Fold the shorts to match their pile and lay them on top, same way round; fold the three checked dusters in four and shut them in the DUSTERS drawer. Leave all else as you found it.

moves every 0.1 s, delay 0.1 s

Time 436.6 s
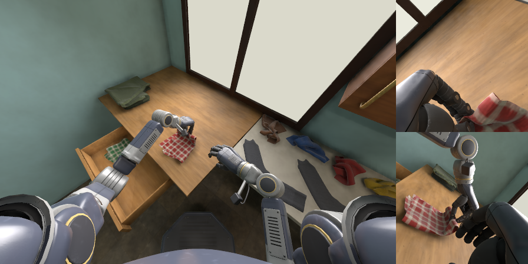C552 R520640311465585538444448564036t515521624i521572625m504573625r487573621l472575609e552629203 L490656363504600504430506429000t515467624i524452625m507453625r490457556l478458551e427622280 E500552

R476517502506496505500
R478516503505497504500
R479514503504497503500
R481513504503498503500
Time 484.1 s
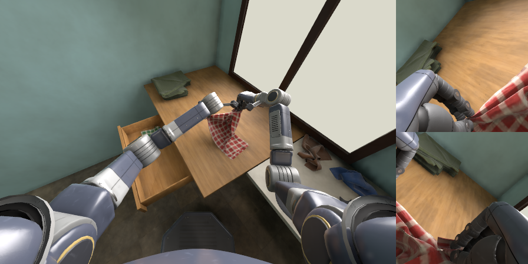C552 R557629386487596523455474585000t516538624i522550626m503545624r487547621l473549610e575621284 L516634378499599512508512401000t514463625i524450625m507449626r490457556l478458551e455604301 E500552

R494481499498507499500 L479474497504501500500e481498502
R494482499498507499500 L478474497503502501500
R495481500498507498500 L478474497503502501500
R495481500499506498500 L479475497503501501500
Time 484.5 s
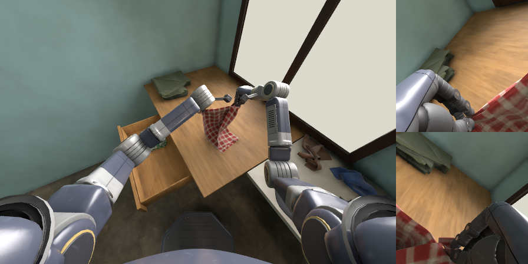C552 R554621386491597521464477591000t517539624i522551626m503545625r487547621l473549610e574619287 L507622377499598518505518402000t517462625i524450626m506450625r490457556l478458551e447604301 E500552

R494478502501504500500 L481474500504501500500m498516490
R494475504503502501500 L482472504505500500500
R494472506505501501500 L483471507506499501500i494520490
R494471508506500501500 L484471508506499501500
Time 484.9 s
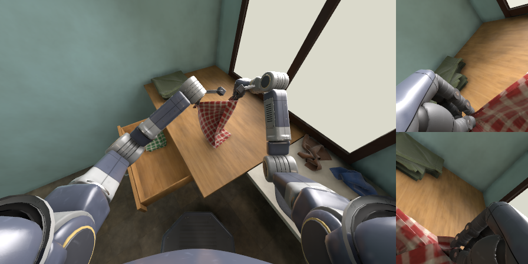C552 R551611388491597524469475592000t518539624i522552626m503545625r487547621l473549610e573615291 L500611378500597525504525403000t520460624i524448626m505458622r490457556l478458551e442603301 E500552

R494471508506500501500 L484472508506500501500m499510493e490489505
R494471508506500501500 L484471508506500501500e489488505
R494471508507500501500 L484471507506499500500
R494471508507500501500t502536480 L483470508507499500500
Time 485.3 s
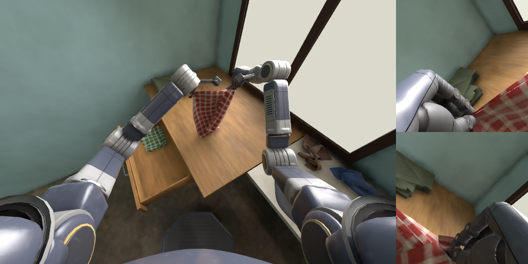C552 R546598392488594532470466589000t518540624i522552626m503545625r487547621l473549610e572611295 L495598382499594534504534406000t520460624i524447626m505459621r490457556l478458551e438599303 E500552

R494472508506500501500 L484471509507499501500
R495473510506500501500 L484473510506499501500
R497478517507500501500 L486478517506499501500
R500482524507501501500 L489481524507499501500
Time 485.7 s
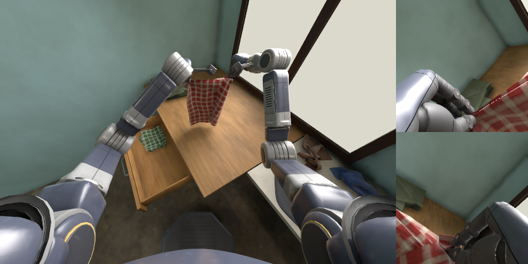C552 R541586396485590540471457586000t519540624i522553626m503544624r487547621l473549610e570606300 L489586386498590543504543410000t521460624i524447626m505460621r490457556l478458551e436595305 E500552

R502484527506501501500 L490483527507500500500e498487505
R502485527506500501500 L490484527507500500500
R501485527507500501500 L490484527506499501500
R502485526507500501500 L490484526506499501500
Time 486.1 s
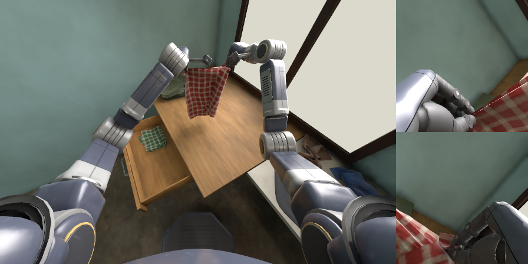C552 R539579408483586548473449582000t519540624i523553627m503544624r487547621l473549610e568599304 L487579398499586551503551414000t521459624i524447626m505460620r490457556l478458551e435590306 E500552

R503488521506500500500 L491487521506499500500
R504491515504501500500 L492491515504499500500
R504495507 L493495508m499507495
hold
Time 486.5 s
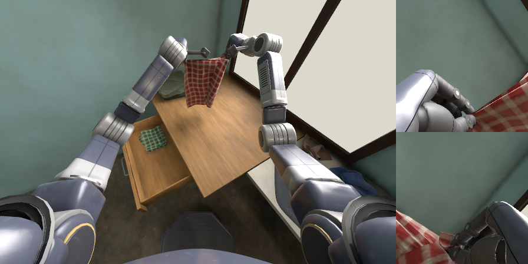C552 R538574417481582554474443578000t519540624i523553627m503544624r487547621l473549610e566592307 L485574407498582557503557418000t521459624i524447626m505460620r490457556l478458551e437586308 E500552

L495499500501499500500
R506501500
R506501500501500499500
hold
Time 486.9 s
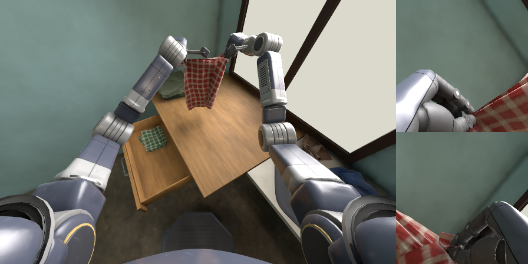C552 R538574417481582554474443578000t519540624i523553627m503544624r487547621l473549610e565592308 L485574407499582557503557418000t521459624i524447626m505460620r490457556l478458551e437586308 E500552

hold
hold
hold
hold
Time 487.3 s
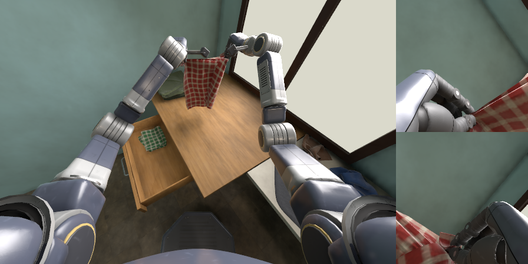C552 R538574417480582554474442578000t519540624i523553627m503544624r487547621l473549610e565592307 L485574407498582557503557418000t521459624i524447626m505460620r490457556l478458551e437586308 E500552

hold
hold
hold
hold
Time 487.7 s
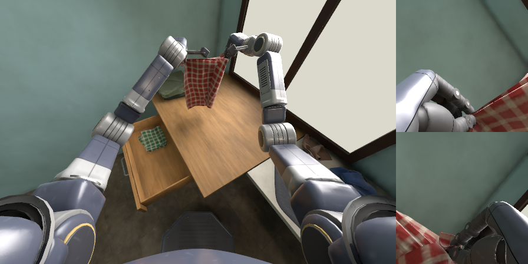C552 R538574417480582554474442578000t519540624i523553627m503544624r487547621l473549610e565592307 L485574407499582557503557418000t521459624i524447626m505460620r490457556l478458551e437586308 E500552

hold
hold
hold
hold
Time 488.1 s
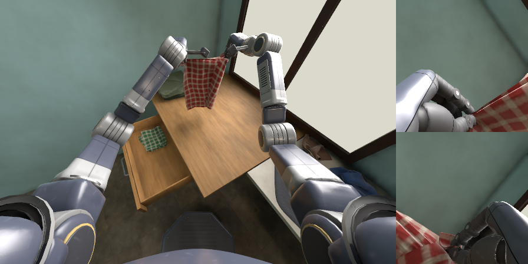C552 R538574417480582554474442578000t519540624i523553627m503544624r487547621l473549610e565592307 L485574407499582557503557418000t521459624i524447626m505460620r490457556l478458551e437586308 E500552

hold
hold
hold
hold
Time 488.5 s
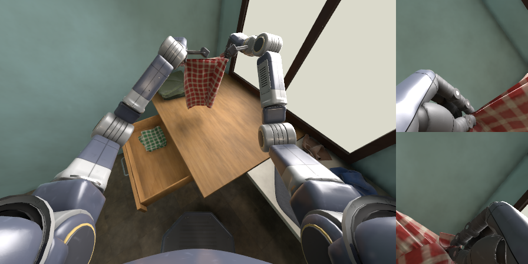C552 R538574417480582554474442578000t519540624i523553627m503544624r487547621l473549610e565592307 L485574407499582557503557418000t521459624i524447626m505460620r490457556l478458551e437586308 E500552

hold
hold
hold
hold
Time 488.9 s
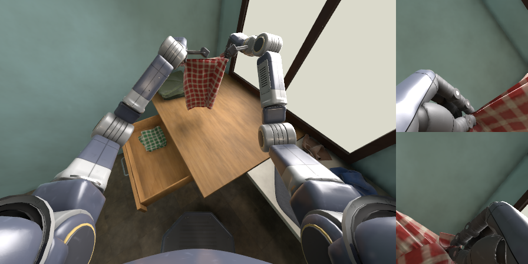C552 R538574417480582554474442578000t519540624i523553627m503544624r487547621l473549610e565592307 L485574407499582557503557418000t521459624i524447626m505460620r490457556l478458551e437586308 E500552

hold
hold
hold
hold
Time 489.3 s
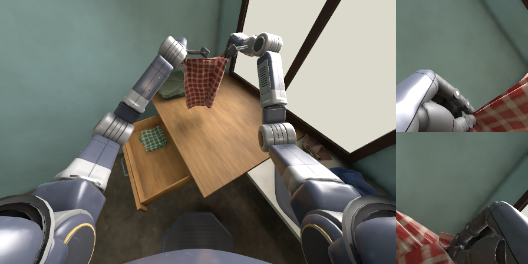C552 R538574417480582554474442578000t519540624i523553627m503544624r487547621l473549610e565592307 L485574407499582557503557418000t521459624i524447626m505460620r490457556l478458551e437586308 E500552

hold
hold
hold
hold
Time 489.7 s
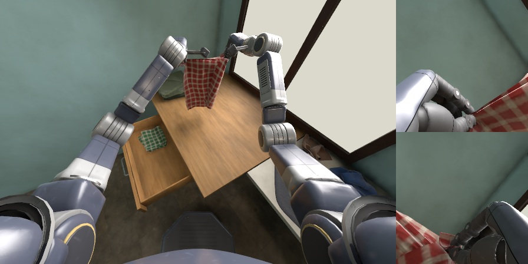C552 R538574417480582554474442578000t519540624i523553627m503544624r487547621l473549610e565592307 L485574407499582557503557418000t521459624i524447626m505460620r490457556l478458551e437586308 E500552

R506501496500498498500 L496499496
R507501492499495498500 L497499492499499501500
R507500488498491498500 L499499488498499501500
R508500485498489498500 L501499485497499500500
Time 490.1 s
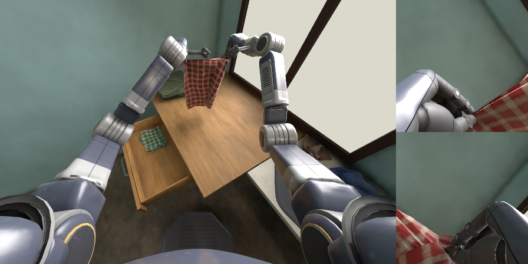C552 R538574415478583552469444577000t519540624i523553627m503544624r487547621l473549610e566593307 L486574405498582557503557418000t521459624i524447626m505460620r490457556l478458551e437587308 E500552

R508499483498488498500 L501500484496499500500
R506500482498487497500 L501500484497499500500
R506499483498487497500 L502499484497499500500e498498500
R505499484498488498500 L502499484497499500500
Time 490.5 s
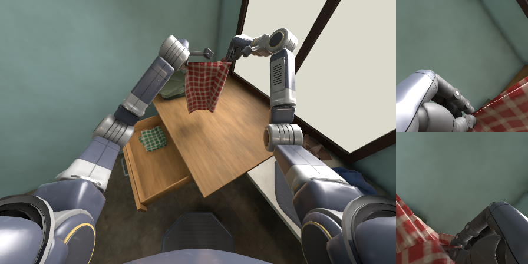C552 R539574408472585545454447571000t519540624i522553627m503544624r487547621l473549610e570592307 L488574398498585553504553415000t521459624i524447626m505460620r490457556l478458551e437588308 E500552

R504500486498490499500 L501499487497499500500
R504500490499492499500 L501500491
R503500494 L500500495499500500500
hold
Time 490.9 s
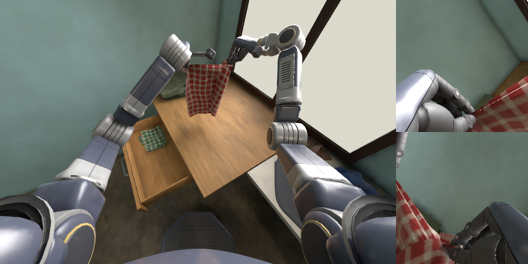C552 R540574403467586539444449566000t519540624i522553627m503543624r487547621l473549610e572591307 L489574393498586550504550414000t521459624i524447626m505460620r490457556l478458551e436587308 E500552

Li494522490
L498499499
hold
hold
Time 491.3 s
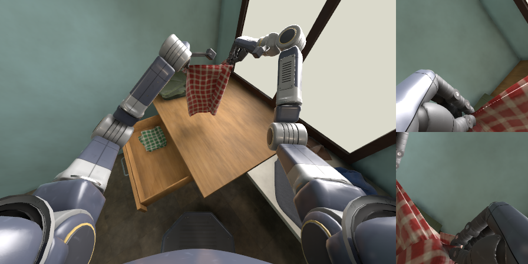C552 R540574402467586538444449566000t519540624i522553627m503543624r487547621l473549610e572591307 L489574393498587550504550413000t521459624i524447626m505460620r490457556l478458551e436587308 E500552

hold
hold
hold
hold
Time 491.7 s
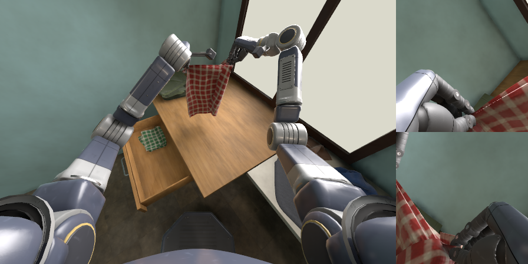C552 R540574402467586538444449566000t519540624i522553627m503543624r487547621l473549610e572591307 L489574393498587550504550413000t521459624i524447626m505460620r490457556l478458551e436587308 E500552

hold
hold
hold
hold
